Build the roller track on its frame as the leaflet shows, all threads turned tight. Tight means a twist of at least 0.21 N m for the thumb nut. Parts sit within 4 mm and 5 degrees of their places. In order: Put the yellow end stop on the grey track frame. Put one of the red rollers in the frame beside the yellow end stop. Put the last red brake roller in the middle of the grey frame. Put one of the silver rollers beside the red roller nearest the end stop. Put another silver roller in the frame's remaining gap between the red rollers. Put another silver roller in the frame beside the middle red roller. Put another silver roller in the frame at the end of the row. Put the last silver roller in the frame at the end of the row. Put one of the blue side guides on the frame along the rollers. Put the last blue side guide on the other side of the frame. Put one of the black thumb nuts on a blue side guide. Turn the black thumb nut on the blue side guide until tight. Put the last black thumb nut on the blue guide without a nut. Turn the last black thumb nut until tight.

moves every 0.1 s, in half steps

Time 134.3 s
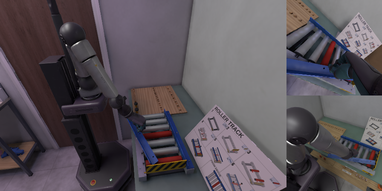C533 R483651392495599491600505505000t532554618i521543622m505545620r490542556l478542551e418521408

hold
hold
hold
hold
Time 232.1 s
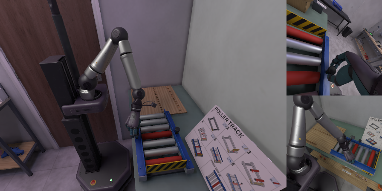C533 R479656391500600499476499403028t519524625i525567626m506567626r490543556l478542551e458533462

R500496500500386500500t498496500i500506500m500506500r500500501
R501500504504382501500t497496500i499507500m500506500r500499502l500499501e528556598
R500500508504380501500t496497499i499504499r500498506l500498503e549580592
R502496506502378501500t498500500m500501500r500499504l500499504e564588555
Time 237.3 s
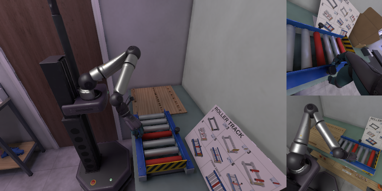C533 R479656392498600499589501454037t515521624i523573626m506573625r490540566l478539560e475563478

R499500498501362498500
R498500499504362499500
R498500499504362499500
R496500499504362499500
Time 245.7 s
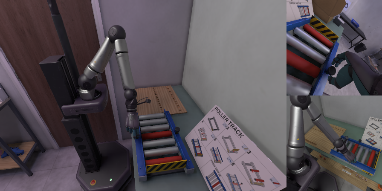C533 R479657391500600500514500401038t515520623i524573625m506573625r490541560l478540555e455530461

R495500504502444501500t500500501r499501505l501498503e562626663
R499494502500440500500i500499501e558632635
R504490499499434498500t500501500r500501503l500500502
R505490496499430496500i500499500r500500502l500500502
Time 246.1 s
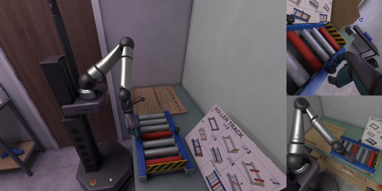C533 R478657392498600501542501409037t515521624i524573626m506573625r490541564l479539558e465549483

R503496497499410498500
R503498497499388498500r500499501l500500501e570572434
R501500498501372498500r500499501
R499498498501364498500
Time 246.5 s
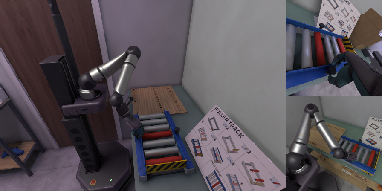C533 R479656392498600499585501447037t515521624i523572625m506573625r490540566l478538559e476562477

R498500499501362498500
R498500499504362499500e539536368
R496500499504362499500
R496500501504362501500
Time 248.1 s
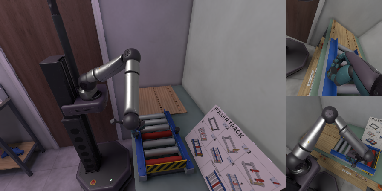C533 R478657392500600500519500598021t521529624i523564624m505566624r490540559l479540553e477556435

R505496503499604498500t497535484i499485495m500484493e482466503
R504496501499628498500t496533486i498487496m500485494l500501499
R504496499499638498500t496531487i498488496m500486494r500501499l500501499e480458531
R504494499499642498500t495530488i498489497l500501499
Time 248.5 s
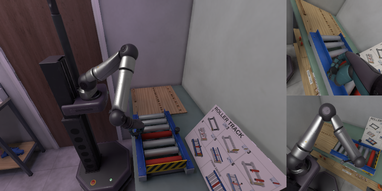C533 R479657392500600500577500563022t520528624i524564624m506566624r490541557l478541551e474550436

R501494498500642500500t495529488m500487494r499501499l500501499e475454564
R501494498500642500500t495529489i498490497m500487495r499501499
R501496496498642501500t496528489r500502499
R498494494498642499500t497527490i499491497
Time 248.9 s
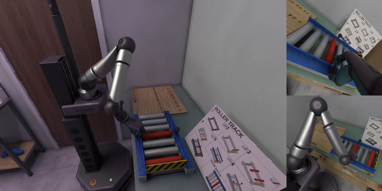C533 R479657393499600500600501490023t517527624i523563624m507567624r490543556l478542551e469543447

R496494495498642499500m499487495
R494494493499642498500
R493494496499644498500
R491496496500644500500e455476582
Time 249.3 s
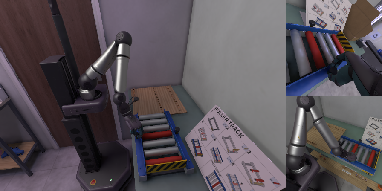C533 R480657392500600500571500430023t517528624i524563624m506567625r490543556l478542551e463539465

R489496499500644500500t499528489m499486494e459466531
R489496497498644501500e462452463
R489496497496642501500t499528489i498489496m500483493e473452406
R487494499497642503500t499529488i498487496m500483493e486464371
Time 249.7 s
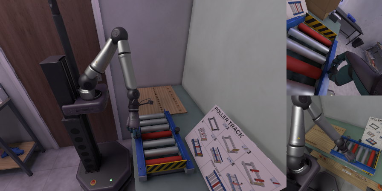C533 R480657392501600500490500401022t517529624i524564624m507568624r490543556l478542551e458533464

R488494501499596502500t499516495i499494498m500491497e489474389
R488494501501512502500t500501500i500501500m499500500e482478445
R488494503501450502500t499498500i500503500m499502500
R489494505500430500500t499497499i500505500m499505500
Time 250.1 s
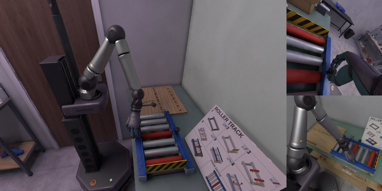C533 R479657391500600500480500402028t519525624i525567625m506569624r490543556l478542551e455529452

R493496504500436500500t497495499i499506500m500506500r500499502l500499501
R498498501500444500500t497495500i499506501m500502501r500496504l501498505
R500498500500450500500i499503501r500499505l500499504
R496500501502452501500t498499500r500499503l501498504e541570628
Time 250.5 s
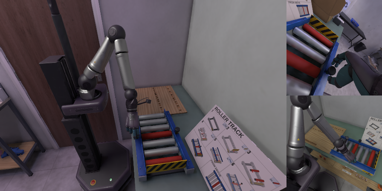C533 R479657391500600500513500401038t516520624i524573625m506572625r490541560l478540555e455530460

R495500504502448501500t499501500r500501504l501499504e560620666
R495496504502444501500l501499504e562644659
R504490501499438496500r499500503l500500503
R508490498498436494500e548610557
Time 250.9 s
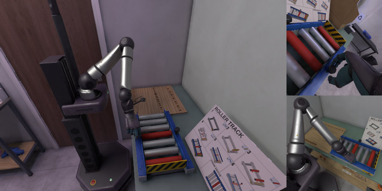C533 R478657392498600501543502410037t515521624i523573626m506572625r490541564l479539559e465549483

R503494497499424496500r500500502e552590508
R503496497499402498500r500500501
R499498496500380500500r500499501e567546400
R499498496499368498500r500499501
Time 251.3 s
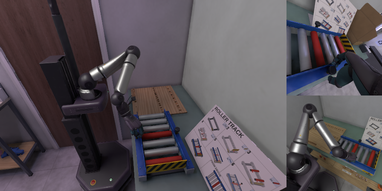C533 R479657392498600500585501447037t515521624i523573626m506572625r490540566l478539560e474563481

R499500498501362498500
R499500498503362497500
R498500499504362499500e534534372
R496498499504362499500
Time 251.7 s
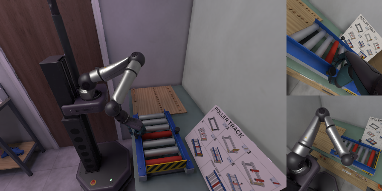C533 R480657392499600498597501522037t515521624i523573626m506572625r490540566l478539560e482567458

R496500501504362501500e510516405
R496502501504362501500e488468408
R496502501504362501500t500510500i500490500m500495500e473440414
R496500499504362499500e460420420
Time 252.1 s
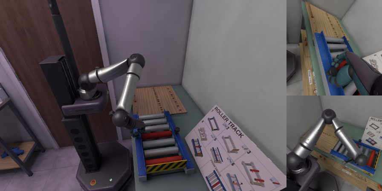C533 R479657392499600500553501585030t516523625i523567626m506569625r490540566l478539560e482565444

R499496498502386499500t500499500i500494500m500495500e459426437
R503496497499428498500i500497500m500495500
R504496499499490498500t499509498i500496499m500497499
R499496498499552498500t501527493i499488496m500491496r500500498l501501498
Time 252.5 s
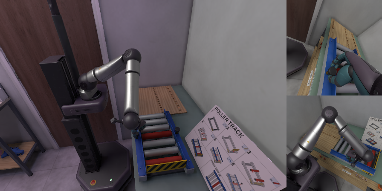C533 R479657392500600500522500598026t516524624i524564626m506565625r490540566l478539559e477556436

R499498498500598500500t503540484i497481492m499484492r500500497e482470497
R499496498500624500500t505542481i496479491m499482491r500500497l501500497
R500496500500634500500t504534487i497482493m499485493r500500497l501500497e479460529
R500496500499638498500t503526491i498486495m500489495r500500497
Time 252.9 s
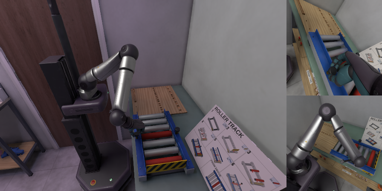C533 R479657392500600500578500562023t515526624i525563625m505565625r490540562l479540556e474550436

R498496499499638498500r500500497l500500498e478458562
R498496499499638498500r500500497l500500498
R496496499500638500500
R496496499498638501500t503525492m500491496r500501497l500501498
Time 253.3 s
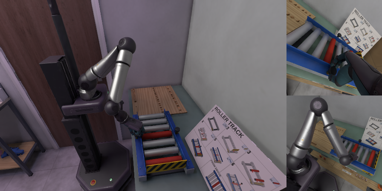C533 R480657392500600500599500489024t515526624i525563625m506565625r490540559l479540553e470544447

R494496500498638501500t503523493i497488496l500501498
R494496500498640499500
R494496502498640499500t503522494m500491497r500501499l500501499
R492496502500640500500e454474580
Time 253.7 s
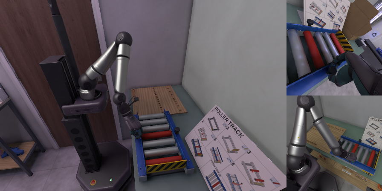C533 R479657392500600500562500421024t516526624i524564626m506566625r490541557l478541551e464539466

R493496504500638500500r500502499e455462525
R494496502498638501500t502522493i497485495m500489495e462452463
R494496502496638501500t502521493i497484495e474454410
R495496504499638502500e489468376
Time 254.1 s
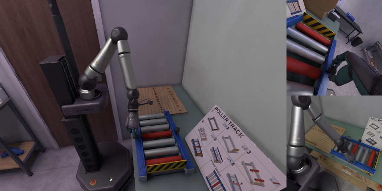C533 R479657392501600500487500401024t518527624i524566626m507566625r490543556l478541551e458533464

R495496504499590502500t500511497i498492498m499494498e492478392
R496494501499506502500t499500500i500501500m500500501
R496496501501442502500t499498500i500502500m500503500
R496496501500422500500t498497500i500504500m500505500
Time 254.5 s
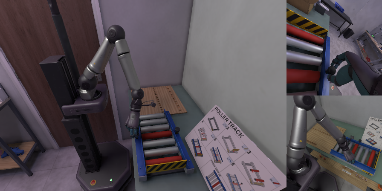C533 R479657392500600499479499402029t518524625i525568626m506568625r490543556l478541551e455529453

R500498500502428499500t498495500i500507500m500507500r500499502l500499501
R502498501500436500500t498496499i499505499m500504500r500497503l500499504e511520568
R500502500501440502500t498498500i499502499r500498506l500499503
R495502504502440501500r500499504l501499505e557608663
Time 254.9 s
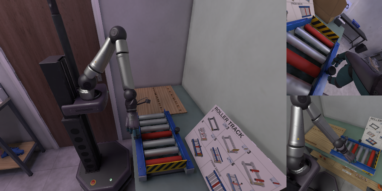C533 R479657391500600500512499401038t516520624i524573625m506573625r491540560l478540554e457531463

R495498504502436501500l501499504e562634657
R502490501499432498500r500500502l501499504
R505488496499428496500i500499500l500500502e553610560
R505492496499414498500r500500502e559594508
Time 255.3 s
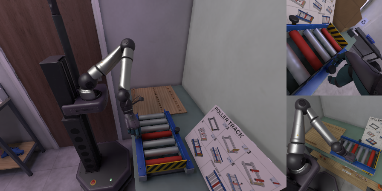C533 R478657392499600501552501415038t515520625i524573625m506573625r491540563l479539559e466552484

R503496497499392498500r500500502l500500501e569578451
R501500498499374498500
R499500498501366498500r500500502
R499500498501362498500
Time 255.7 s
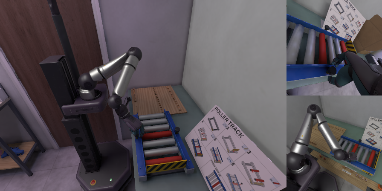C533 R479657392498600499595501468037t515520625i524572625m506573625r491540566l479539560e477563473

R498500499503362497500
R498498499504362499500e531536377
R496498499504362499500
R496500501504362501500e507510409
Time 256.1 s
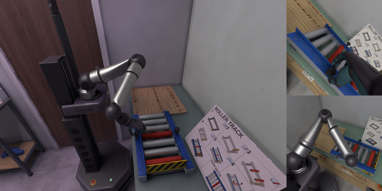C533 R479657392500600498589501545037t515520625i524572625m506573625r491540566l479539560e483569454

R496504501504362501500t500503500i500498500m500498500e486464408
R496502501504362501500t500506500i500490500m500490500e472436417
R498500499504362499500t500506500m500490500e458418420
R499496498501392498500t499500500i500495500m500495500e460428439
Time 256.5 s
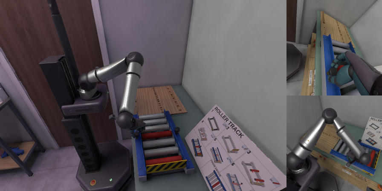C533 R479657393499600500541500591027t516523625i524564625m506566626r491540566l479539560e480562440

R503496497499434498500t499512497i499497499m500496498r500500499l500500499
Rt501529490i498490496m499489494r500500497l500500498
Rt503538485i498484494m499484492l501500497
Rt502539483i498482493m499482492r500500497
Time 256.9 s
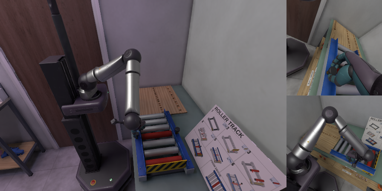C533 R479657392500600500513500599023t517526624i524564625m506565625r491540563l479539557e477556436

Rr500500497l501501497
R501496502500514500500t501536485m500484493
R501496502500554500500t501533487i497484494m500485493r499500497l500500498
R501496502499594498500t500530489i497486495m500486494r499500497l500500498e482470497
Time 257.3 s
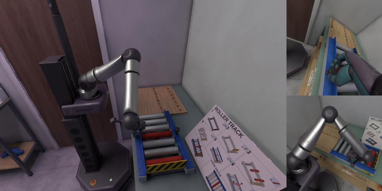C533 R479657392500600500528500596023t517526624i524563625m506565625r490540560l479540554e477555435

R500496500499624498500t500528490i498488496m499488495l500500498
R500496500499636498500t500526491i498489496r500501498l500501498e478458523
R499496498500638500500t500524492m500489495r500501498l500501498
R499496498500638500500e477458557
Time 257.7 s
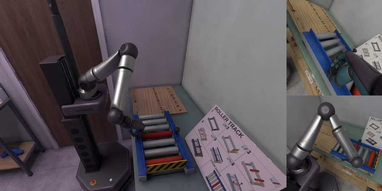C533 R479657392500600500586500551024t516526624i524564625m506565625r490541557l478541552e473549437

R498494499499638498500i498490497r500501499l500501499
R498494499499640498500t500525492i498489497r500502499e474460591
R496494499498640499500t501526491i498489496m499488495
R495494497498638501500i498488496
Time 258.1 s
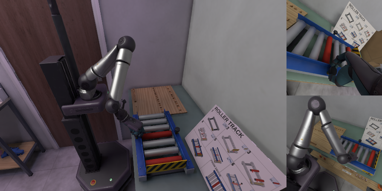C533 R480657392500600500599500484024t515526624i523564625m506565625r490542556l478542551e469543450

R493494498498638501500
R493494498499638498500
R492494500500640500500
R490496503500640500500t502527491m500487495
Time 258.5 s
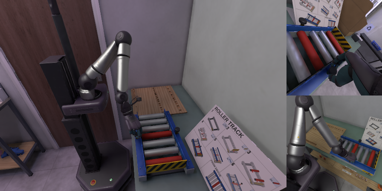C533 R480658392500600501550501414024t515526624i523564625m506566625r490542556l478542551e463538468

R490496503498640501500e458454483
R492496502499638502500t501526491i498487495m500486494e470452423
R492494500497638503500t501523492i498485495e482460380
R492494502499612502500t500515495i498490497m499490496e490474378
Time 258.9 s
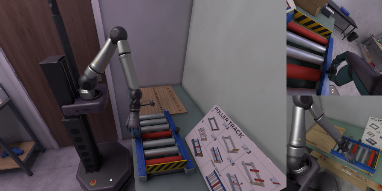C533 R479658392501600500474500403024t517527624i524566625m507567625r490542556l478542551e457532460

R494494502499534502500t500504499i499498500m499498500e485478425
R494494500501460502500t499499500i500502500m500502500
R494494502501428502500t499498500i500504500m500504500
R496496501500430500500t498495500i500506500m500507500r500500501l500500501
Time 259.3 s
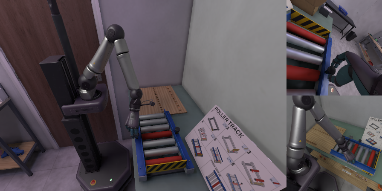C533 R479657392500600500486500401031t517524624i524570625m506570625r490542556l478542551e455528453

R500498500500440500500t498495500i499506500m500504500r500500503l501498503
R502500499500446500500i500502500r500499503l501497503e514522569
R498502501502450501500t499499500r500498506l500499502
R494502502502450501500i500499500l501498503e559608660
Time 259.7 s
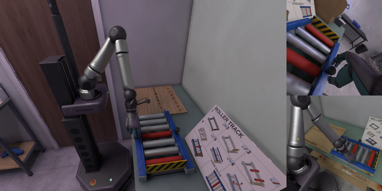C533 R479657392500600500517500401038t516520624i524573625m506573625r490540562l478539554e456531463

R497498503502446501500t499501500r500500504l500501504e565640667
R502492501499440498500r500500502l500501503e560646637
R506488498499434496500r500500502l500500503
R503492497499426496500r500500502l500500501
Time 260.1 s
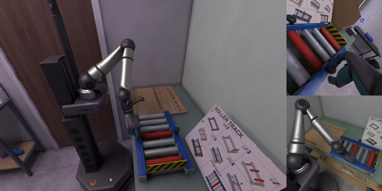C533 R478657392499600501549501413037t515521624i524573626m507573625r490540565l479539559e466552485

R503496497499406498500l500500501
R501498498499386498500e567554414
R499500498499370498500
R499500496501364498500
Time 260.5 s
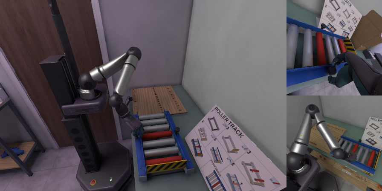C533 R479657392498600499587501450037t515521624i524573626m507573625r490541566l478539559e476564477

R499500498501362498500
R498498499504362499500
R496498499504362499500e526532386
R496500499504362501500e514522402
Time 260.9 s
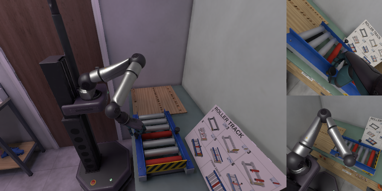C533 R479657392499600498593501536037t515521624i524573626m507573625r490541566l478539559e483569455

R496502501504362501500e494482408
R496502501504362501500t500505500i500494500m500495500e473438408
R498500501504362499500e458412412
R499496498502374499500t500501500i500494500m500495500e456418427
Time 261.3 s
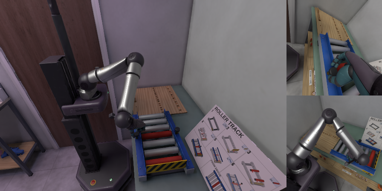C533 R479658392499600500541500591030t516523625i524567626m506568625r490541566l478539559e481563441

R503494497501416498500t499499500i500494500m500494500e465440450
R503494497499470498500i500494500m500495500
R501498498499538498500i500494500m500494500
R498498499500590500500t500505499i499497499m500498499
